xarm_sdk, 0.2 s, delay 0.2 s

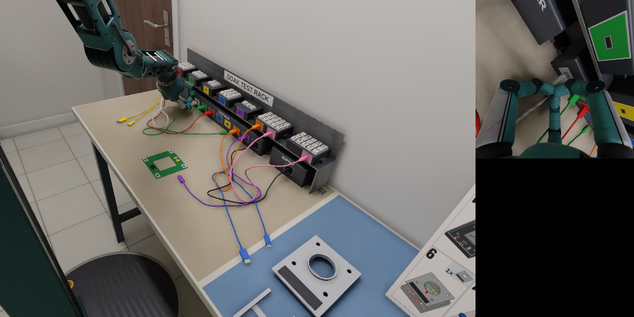R 524 271 31, 66 -1 -75, 36 -87 33, 0, tips 0 -9 136, 5 3 135, -9 5 137. Base. Camera -30 -603 554, 56 57 -60, 76 -64 9
arm.set_servo_cartesian([523.6, 271.0, 31.2, 156.2, -34.8, 36.7])
arm.set_gripper_position(2)
arm.move_thumb(0.0, -9.5, 136.5)
arm.move_index(5.1, 3.0, 135.2)
arm.move_middle(-8.7, 5.0, 136.7)
base.move(0.0, 0.0, 0.0)

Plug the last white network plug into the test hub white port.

arm.set_servo_cartesian([542.1, 271.0, 33.3, 156.0, -34.9, 36.3])
arm.set_gripper_position(0)
arm.move_thumb(0.0, -0.6, 130.3)
arm.move_index(-3.0, -2.1, 127.9)
arm.move_middle(2.3, -1.0, 127.6)
base.move(-0.2, 0.0, 0.0)
